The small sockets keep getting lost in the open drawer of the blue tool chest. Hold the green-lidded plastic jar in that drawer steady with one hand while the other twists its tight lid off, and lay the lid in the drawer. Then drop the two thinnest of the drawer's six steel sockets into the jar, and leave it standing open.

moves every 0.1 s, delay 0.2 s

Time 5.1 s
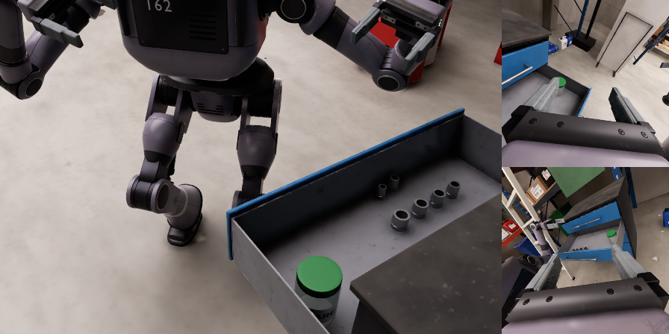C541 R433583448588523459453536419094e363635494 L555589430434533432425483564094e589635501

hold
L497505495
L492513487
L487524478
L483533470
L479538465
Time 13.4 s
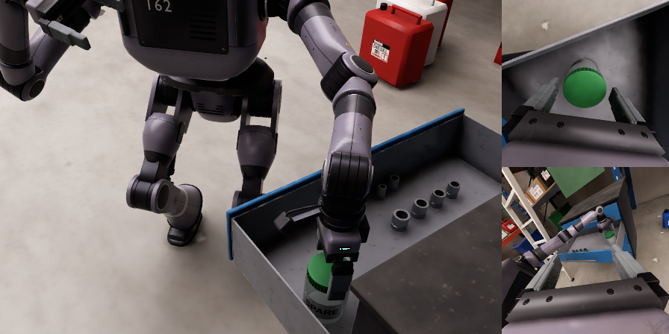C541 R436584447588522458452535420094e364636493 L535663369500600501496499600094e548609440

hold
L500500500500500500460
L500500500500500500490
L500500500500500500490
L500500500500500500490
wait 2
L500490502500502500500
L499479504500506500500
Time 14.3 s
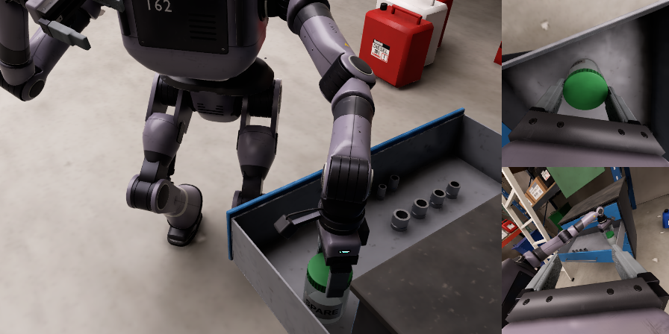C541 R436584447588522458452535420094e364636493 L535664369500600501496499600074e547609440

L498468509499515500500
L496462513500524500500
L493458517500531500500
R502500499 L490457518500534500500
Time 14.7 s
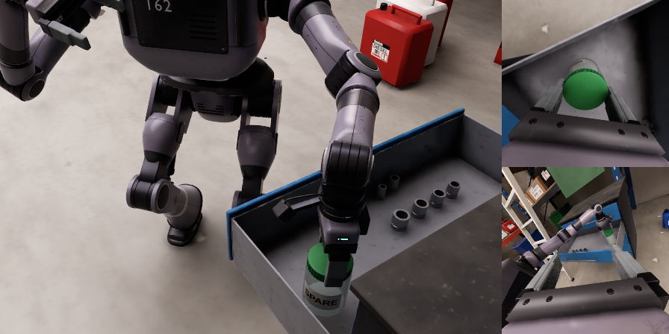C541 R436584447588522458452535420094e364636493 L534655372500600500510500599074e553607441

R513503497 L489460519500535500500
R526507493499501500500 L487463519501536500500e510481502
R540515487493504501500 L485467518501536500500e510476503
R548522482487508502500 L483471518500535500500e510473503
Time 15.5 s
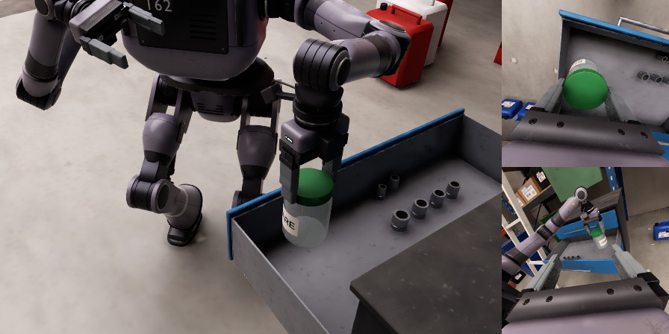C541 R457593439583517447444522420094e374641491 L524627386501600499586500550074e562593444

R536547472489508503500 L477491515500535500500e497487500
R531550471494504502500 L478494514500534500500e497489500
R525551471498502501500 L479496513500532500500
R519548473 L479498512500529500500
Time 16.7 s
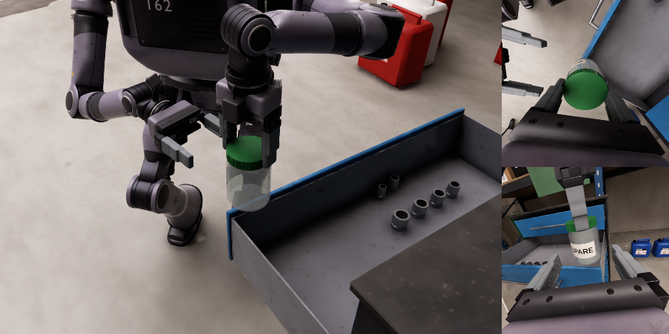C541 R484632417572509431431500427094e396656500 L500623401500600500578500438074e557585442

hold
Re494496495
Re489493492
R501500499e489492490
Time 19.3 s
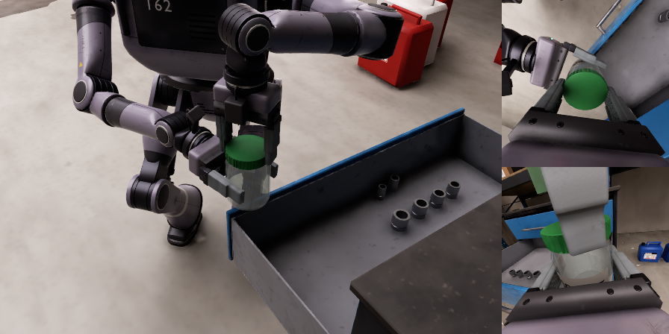C541 R506637398575509435435500424081e411641481 L500623402501600500592499460074e556585442

L501500499499440500500
L501499500499443500500
L500500500499444500500
L500500500499445500500
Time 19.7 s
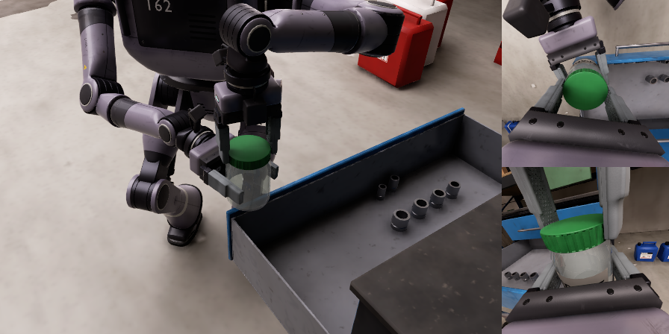C541 R505637397572508432431499427081e413643483 L500623401500600501588499548074e557584442

L500500499499445500500
L501499499499445500500
L501499499499444499500
L501500500499444499500
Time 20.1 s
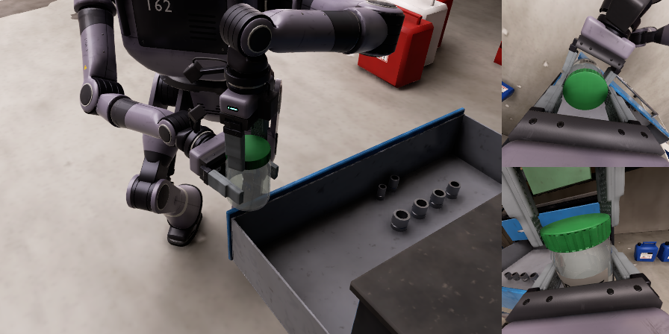C541 R505637397573508432431499427081e413643483 L500623401500600501528499596074e557584442

L500500500499445499500
L501500500499445499500e501495501
L501499500499445499500
L501499500499445499500
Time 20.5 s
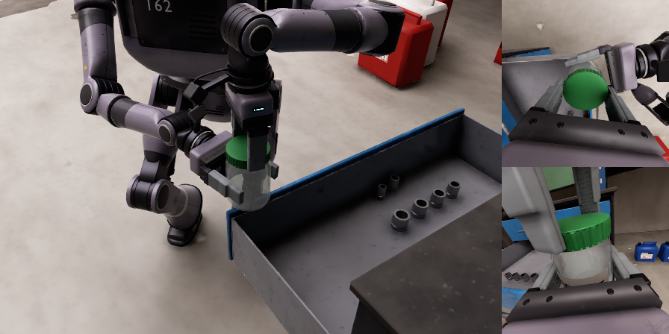C541 R506637397573508432431500427081e413643483 L500623401499600501452498587074e557583442

L501500500499445499500
L500500500499444499500
L500500500500444499500
L500500499500445499500
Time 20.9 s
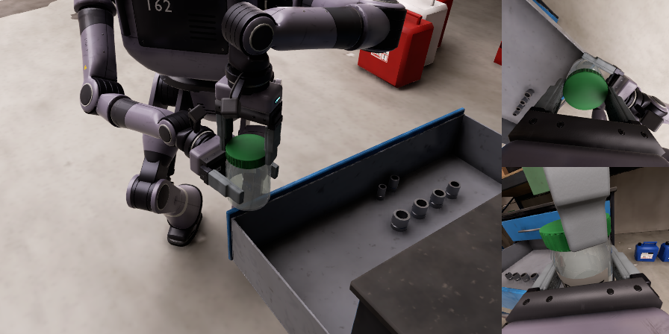C541 R506637397573508432432500427081e413643483 L500623401499600501407499537074e557582442

L501499500500445499500e500494501
L501499500499445499500
L501499500499445499500
L500500500500444500500
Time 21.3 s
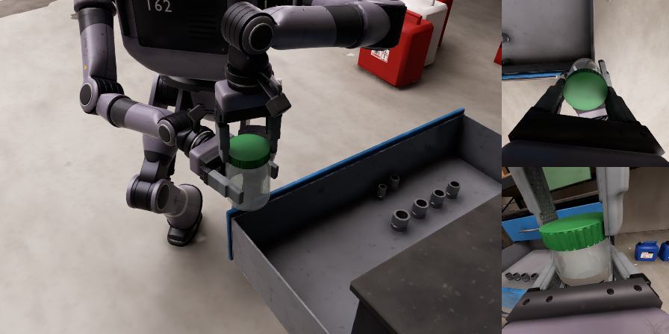C541 R506637397573508432432500427081e413643483 L500622401499600500408499460074e557581443

L500499500500444500500
L500497500500445500500
L500496500500447500500
L500497500500457500500
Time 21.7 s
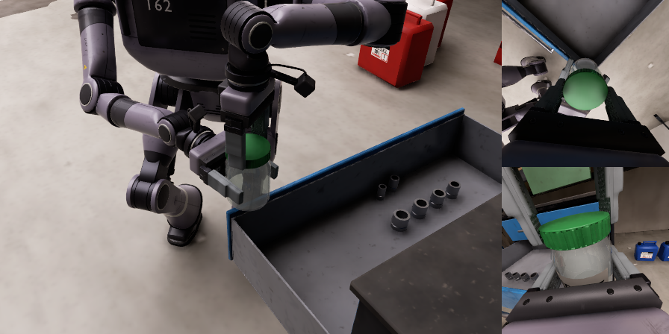C541 R505637397572509432431500427081e413643483 L500622401500600499473499404074e558580443

L500498500500470500500
L500499500500484500500
hold
hold
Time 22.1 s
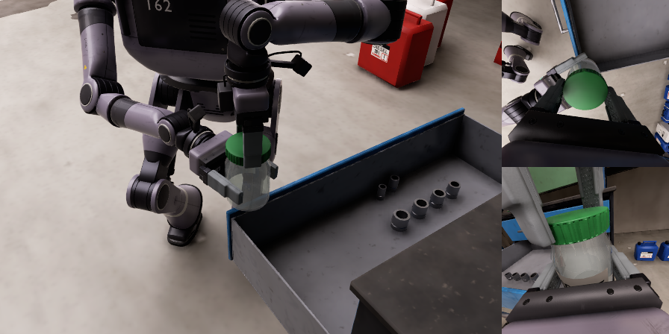C541 R505637397572509432431500427081e413643483 L500621401500600499519499402074e557579443

hold
L502489499500501500500
L506479497500503500500
L514473491500512500500
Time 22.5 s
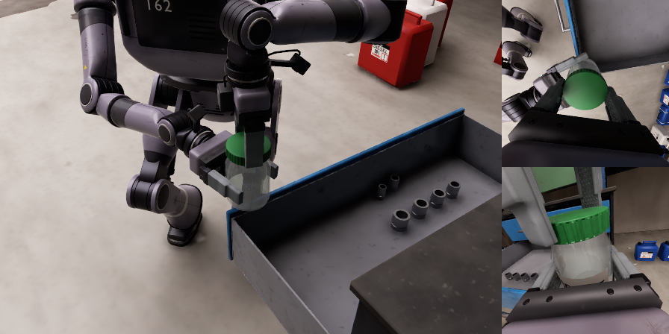C541 R505637397572509432431500427081e413643483 L500621401500600499520499402074e557579443

L523476485500522500500
L531483480500530500500
L535490479500534499500
L534500482500533499500
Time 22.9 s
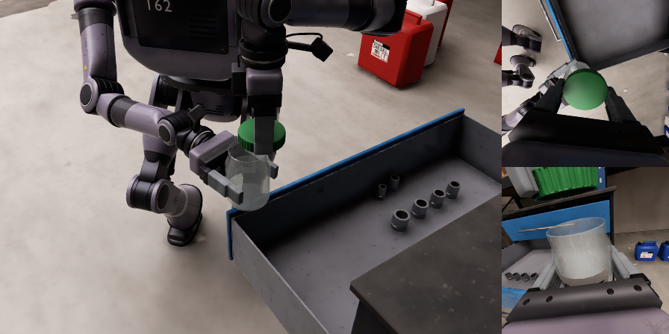C541 R505637397572509432431500427081e413643483 L507611397500600499498499400074e557576444

L530509486500531500500e510503504
L528520488500532500500
L528528489500534500500
L529537491500536499500
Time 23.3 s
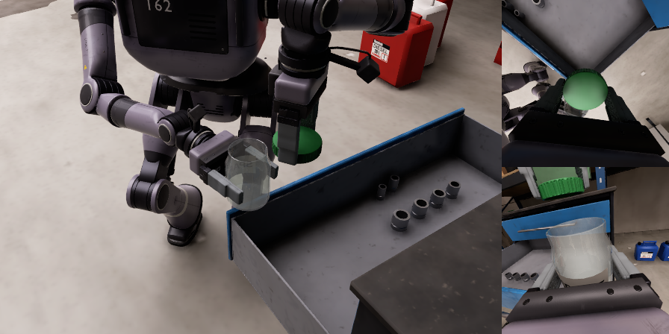C541 R505637397572509432431500427081e413643483 L520612389500600500453499412074e561576445

L529544493500537499500
L527552495500537500500
L526556497500537500500
L523556500500537500500
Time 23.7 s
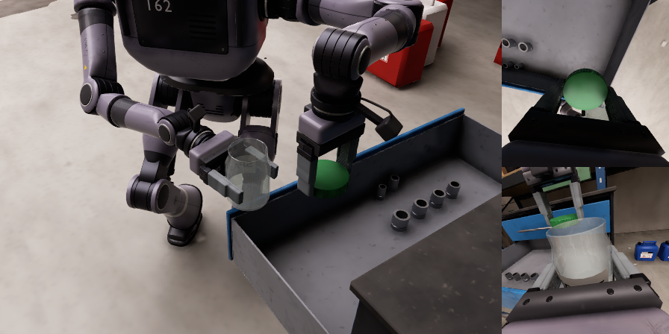C541 R505637397572509432431500427081e413643483 L532628386500600500416500446074e567583447

L519554503500537500500
L515552506500537500500
L511551510500537500500
L505550514500537500500
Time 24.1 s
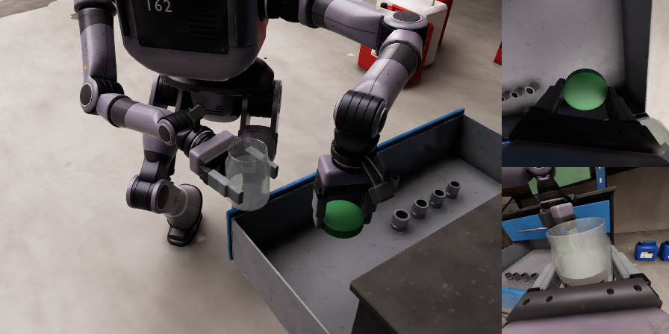C541 R505637397572509432431500427081e413643483 L541651386500600500400500496074e572592450

L501548518500537500500
L496544522500536500500e508511508
L493540524500533500500e506509506
L492532520500527500500
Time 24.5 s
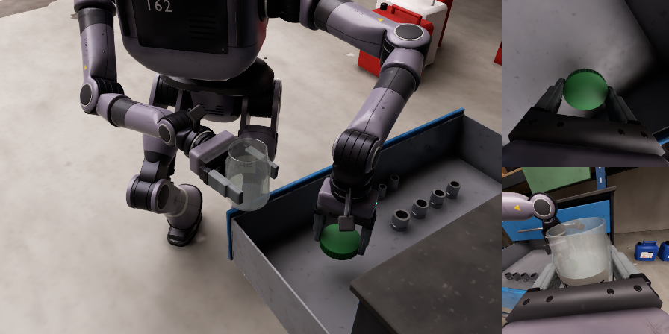C541 R505637397572509432431500427081e413643483 L543672393500600500412500547074e576600454

L493524515500519501500
L496518508500510501500
L498515504500503500514
L499509501
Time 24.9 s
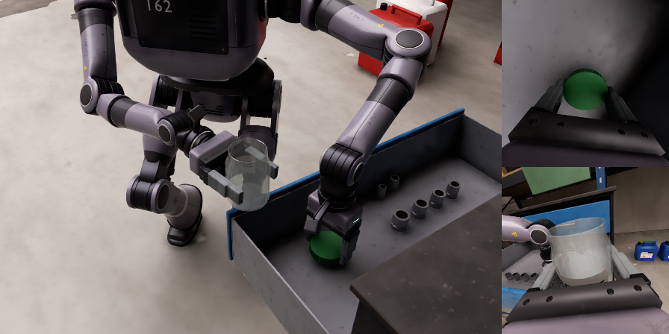C541 R505637397572509432431500427081e413643483 L540684401500600500433500574074e578603456

hold
L500500500
hold
hold
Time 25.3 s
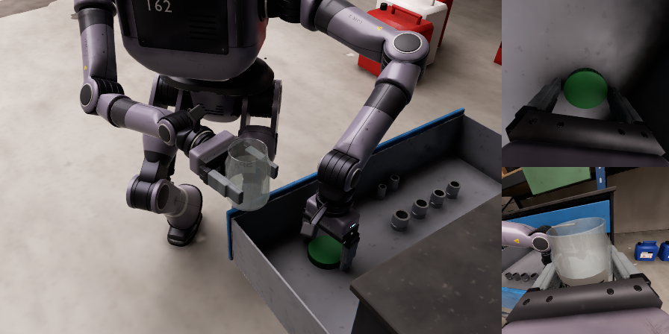C541 R505637397572509432431500427081e413643483 L540687401500600500434500575088e578605456

L503490500500501500500
L507480500501503501500
L517474501503511503500
L527474503506519504500
L536475507509526506500
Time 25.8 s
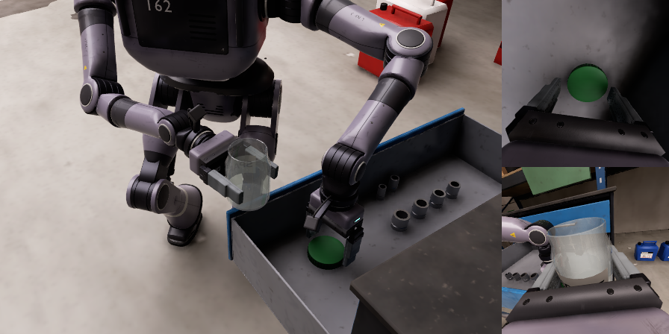C541 R505637397572509432431500427081e413643483 L542682401499600501436499577088e579604457

L538475510509530509460
L536479515509532511460
L532482519508532512460
L526487523507532513500
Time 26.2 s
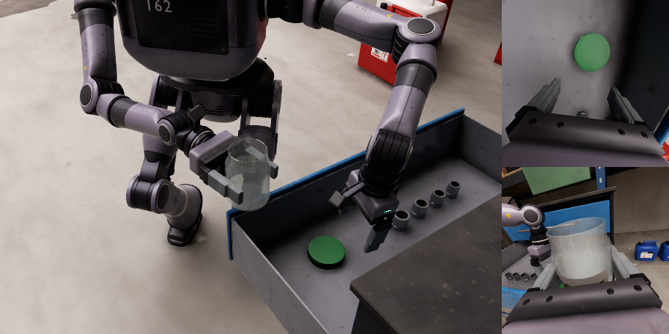C541 R505637397572509432431500427081e413643483 L556672404492599514470484594088e584600461

L522490527506531514465
L519495530506531515500
L518497533506531516500
L519500533505529517500
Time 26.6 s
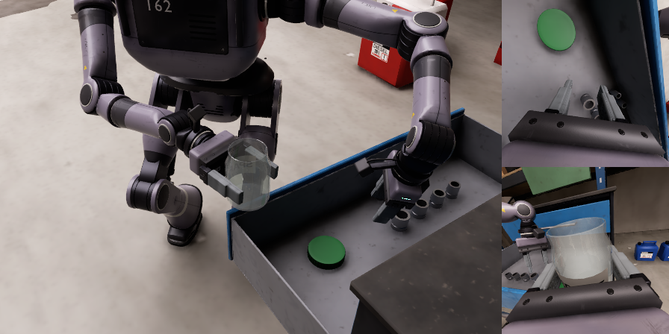C541 R505637397572509432431500427081e413643483 L567666414483594529517474595048e588599467

L521501531503527517500
L523502529502523516500
L525503527502520516500
L529505529502520517500
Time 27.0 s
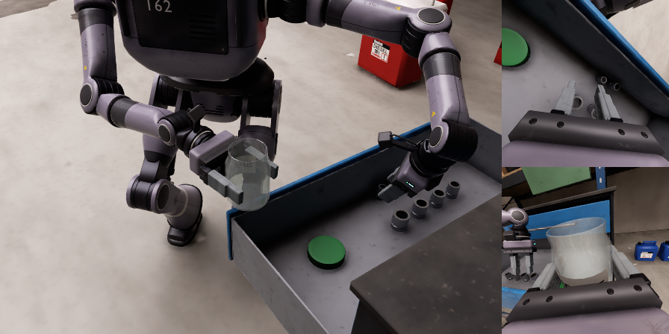C541 R505637397572509432431500427081e413643483 L575666427476587543559478578038e592599472

L533507530501519518500
L529506524501515516500
L521505516501511511500
L510503508500506505500
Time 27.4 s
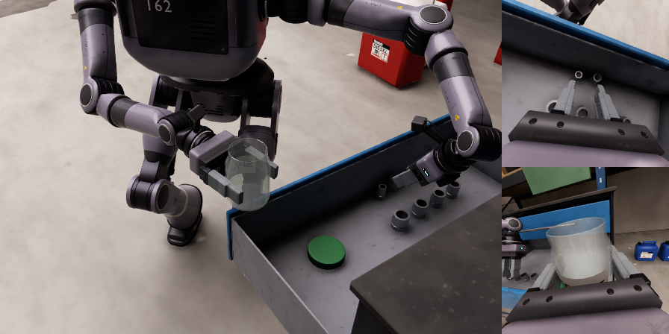C541 R505637397572509432431500427081e413643483 L588668439468579552581494559038e595600477

hold
hold
L500500499500500500500
hold
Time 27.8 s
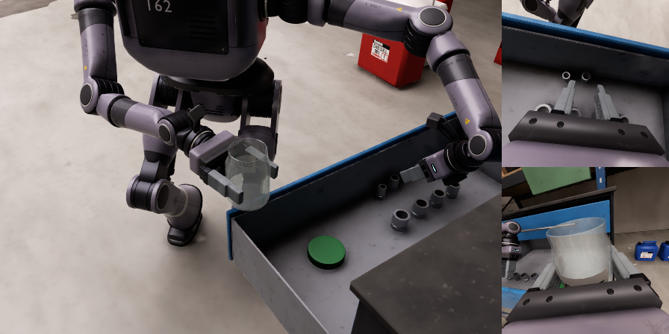C541 R505637397572509432431500427081e413643483 L591669442466577555585500553038e595601477

hold
L497509506
L494518513
L492524517
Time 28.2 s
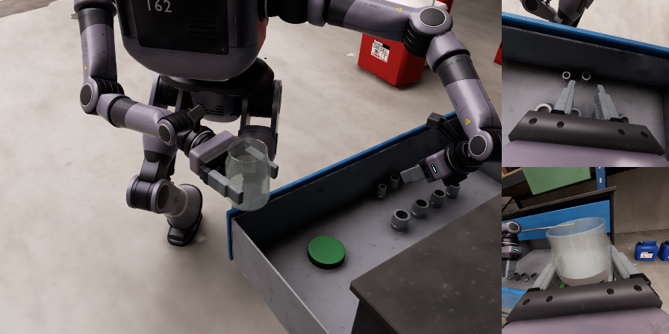C541 R505637397572509432431500427081e413643483 L591671443466577554585500553038e595601478

L491523517
L491521515
L494516512500500500462
L496509506
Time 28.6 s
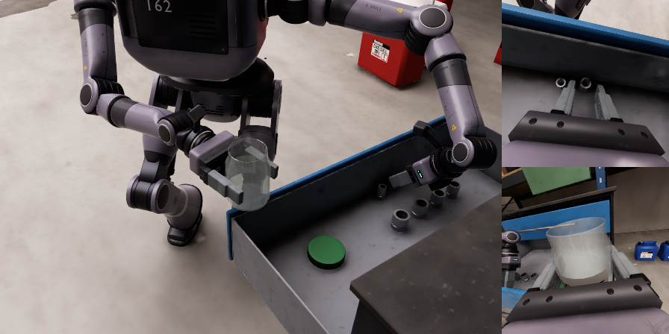C541 R505637397572509432431500427081e413643483 L587680450466577555585500553038e596601481

L498503502
hold
hold
hold
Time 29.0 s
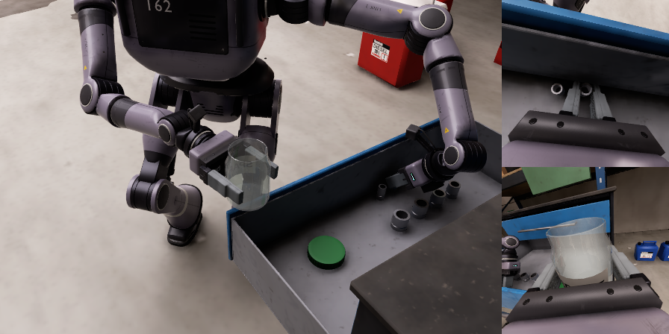C541 R505637397572509432431500427081e413643483 L586682451466577555585500553021e596601481

L500500500
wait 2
L502490496500498498500
L503479490499494495500
L503467478498487490500
L501461470497481486500
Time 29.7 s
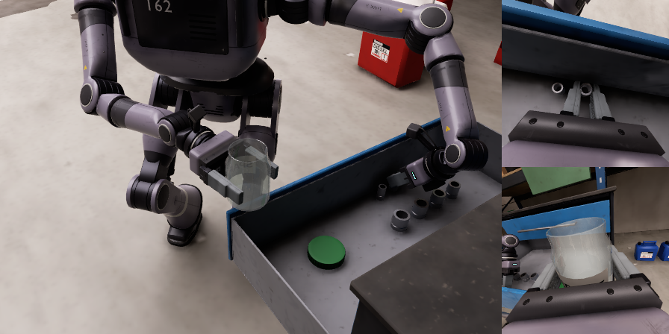C541 R505637397572509432431500427081e413643483 L587680450466577554584498555021e597601482

L493455466496477485500
L484453468496475485500
L475454472496473486500
L470457476496471488500
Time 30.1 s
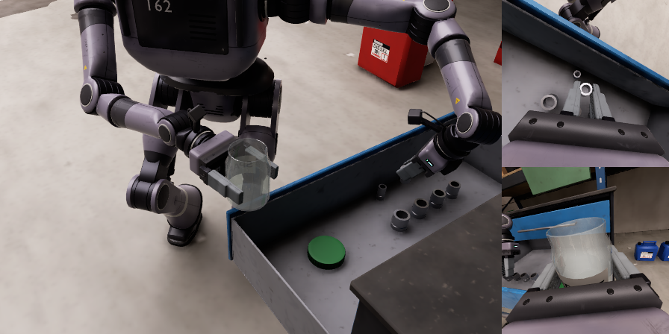C541 R505637397572509432431500427081e413643483 L586663438469586541564487576021e598597485

L464458480495470489500
L460458482495470490500
L456458484495470492500
L454460486495471494500
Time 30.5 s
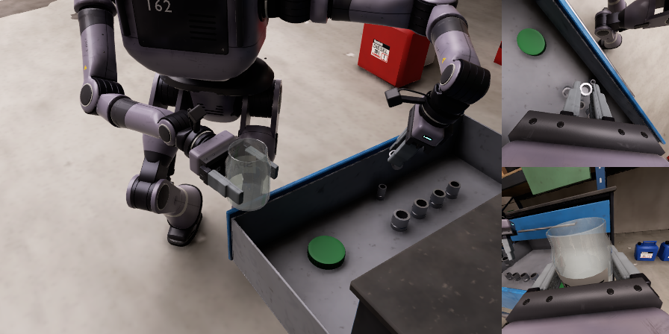C541 R505637397572509432431500427081e413643483 L572645429472593522526485595021e599594487

L452461488495473496500e495496486
Re500499500 L452462489495474497500e493493481
L451464488495473498500e490492477
L450465487495472498500e486491471
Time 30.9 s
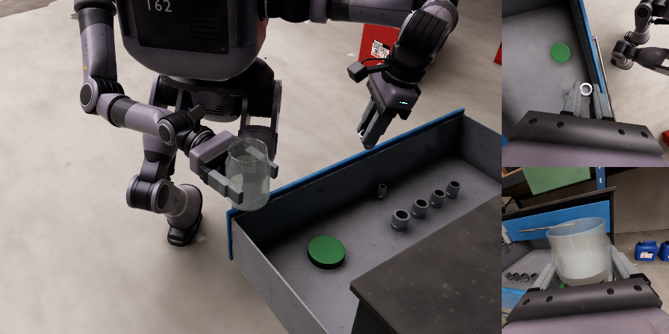C541 R505637397572509432431500427081e413643483 L550626422475597503482493598021e597592482

L448467486494470500500
L449470485493468501500
L454476485493469502500
L458481484493472503500
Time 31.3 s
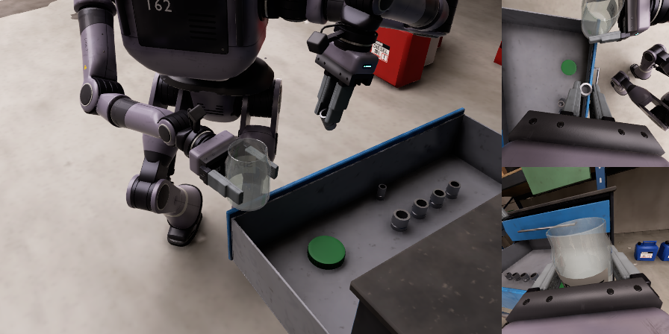C541 R505637397572509432431500427081e413643483 L529613417479597485443501582021e590588469

L457487481492473505500
L454494476492473506500
L456506473492472507500
L463515472492473507500e474498478
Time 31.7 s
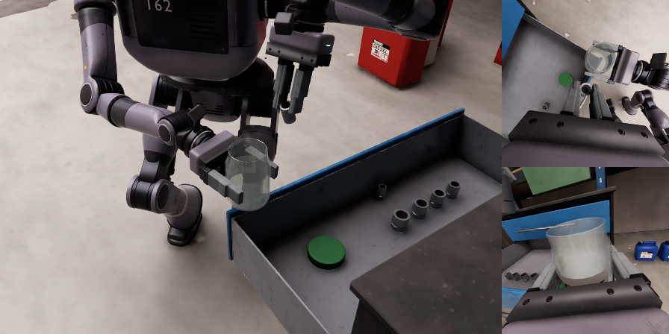C541 R505637397572509432431500427081e413643483 L511607409484593467416504554021e579584457

L476521478493480506500
L487522486495487504500
L496522494
L499519498500498501510
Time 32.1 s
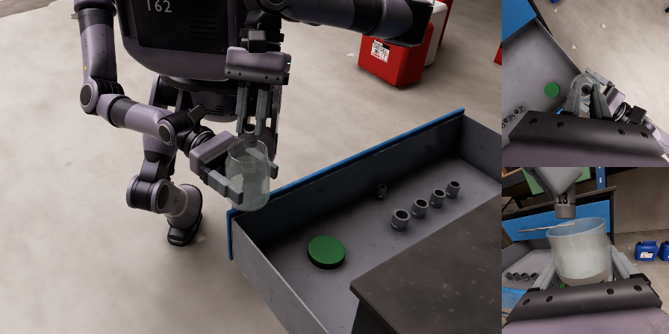C541 R505637397572509432431500427081e413643483 L500615400488588455404501527021e571585450

L501511499
hold
hold
L500500501
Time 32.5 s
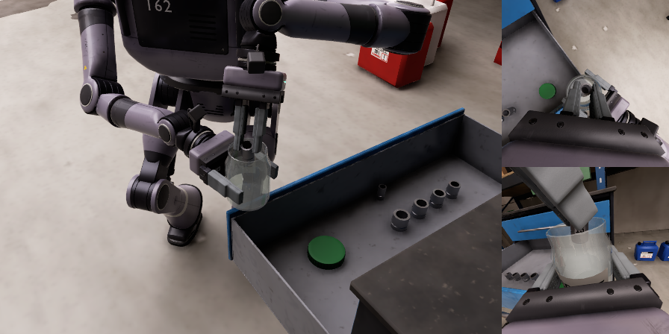C541 R505637397572509432431500427081e413643483 L499620399488588454403500525024e571587450

hold
L500500500
hold
hold
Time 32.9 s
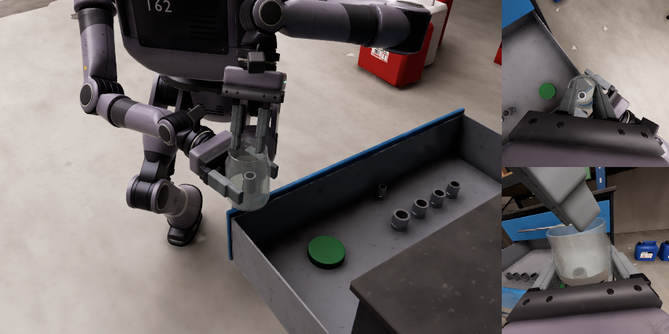C541 R505637397572509432431500427081e413643483 L499620400488588454403500525031e571587450

L503491502501499501500
L509482504502498502500
L522483510507494504500
L535493516513490507519
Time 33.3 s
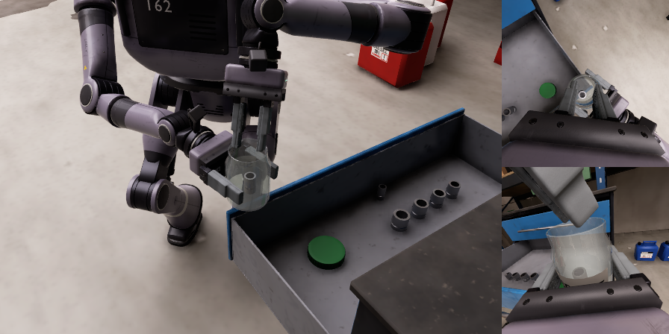C541 R505637397572509432431500427081e413643483 L500617400488588455403499524031e572587450

L547504521518487509500
L554515524521484509500
L555525523523482508500
L551533521524482507500
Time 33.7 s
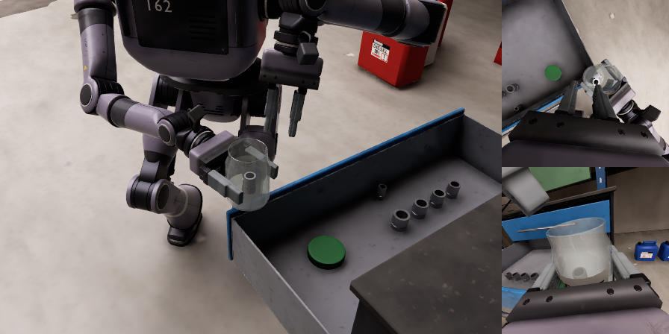C541 R505637397572509432431500427081e413643483 L519617408483595474401484504049e584588461

L547540519523483505500
L545543518522483503500
L544544518520484502500
L544543519519486501500
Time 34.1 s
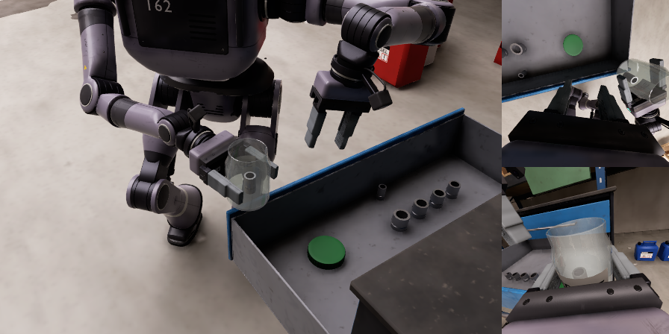C541 R505637397572509432431500427081e413643483 L537630415479598498405479477050e591592470

L544541521517488500500
L544539523515490499500
L545538524512491499500
L545538525510493498500
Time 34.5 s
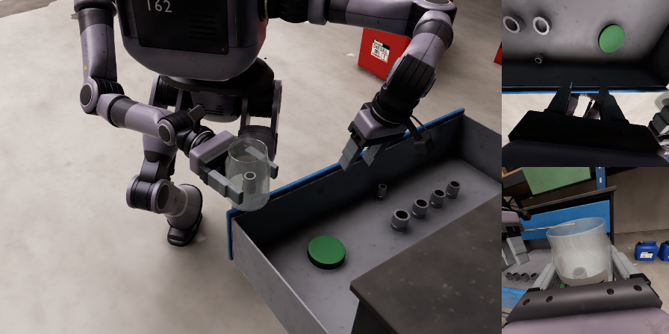C541 R505637397572509432431500427081e413643483 L557649425476595521413489452050e596595480

L544535525509494498500
L539531523507495498500
L530523518505496499500
L521515513504497499500
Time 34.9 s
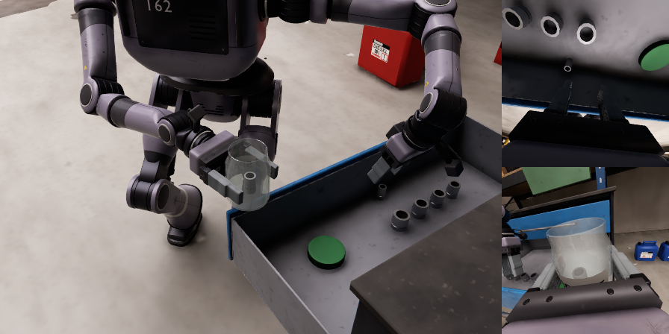C541 R505637397572509432431500427081e413643483 L573663434475592531417496444050e598596485

L510507506
L503503502
hold
hold
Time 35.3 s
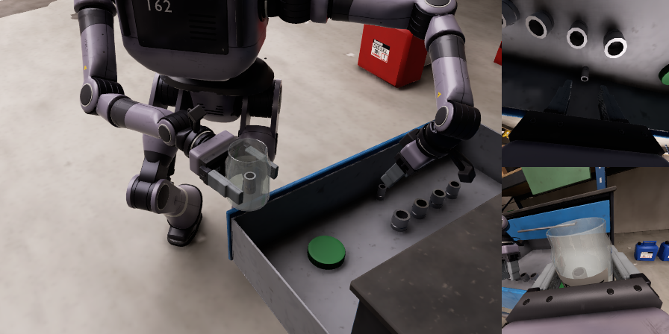C541 R505637397572509432431500427081e413643483 L581668438475591534419500441050e599596488

L498510503
L496521507
L494528510
L493527509
L493524508
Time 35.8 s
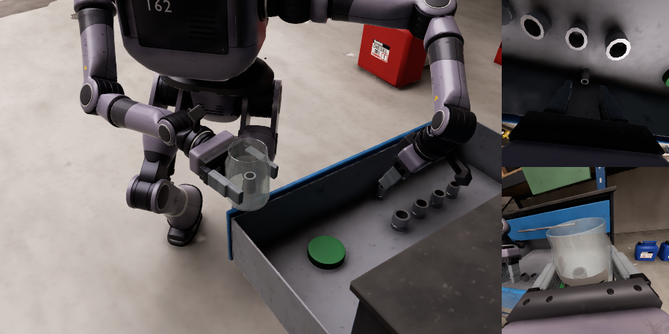C541 R505637397572509432431500427081e413643483 L580672440475591534419500441050e599596488

L495519507500500500460
L497511504500500500460
L499504502500500500460
L500500500500500500466
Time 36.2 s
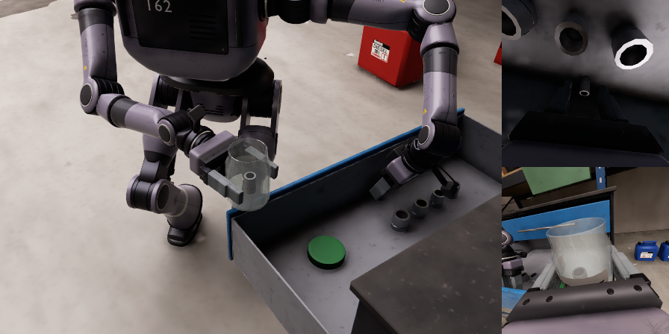C541 R505637397572509432431500427081e413643483 L577683443475591534419500441048e599597486

hold
L500500500
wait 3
L500491496498501500500
L499481492496503501500
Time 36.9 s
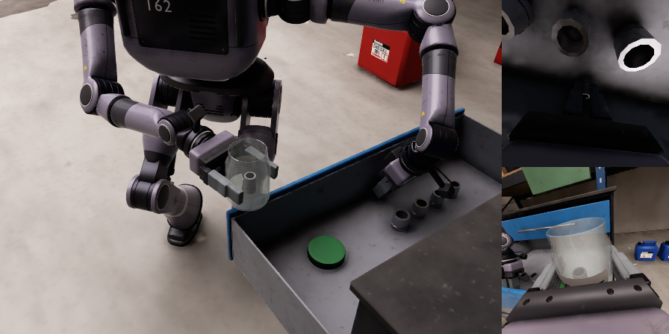C541 R505637397572509432431500427081e413643483 L577683444475591534419500441016e599598486

L496474485493505501500
L492473480491506501500
L484467475489507502500
L476460472487509502500
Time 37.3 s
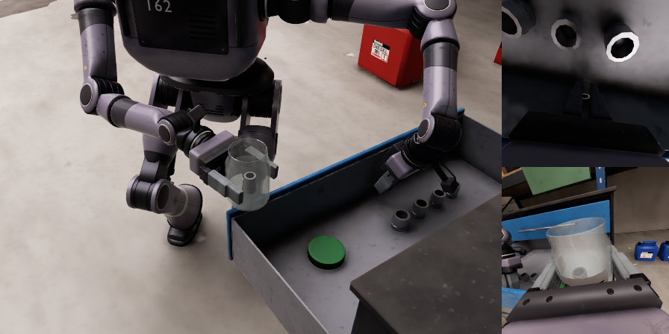C541 R505637397572509432431500427081e413643483 L576677440475592530417496444016e599596488

L470456470483512501500
L466456471479515500500
L464457473478516499500
L462457475479515498500
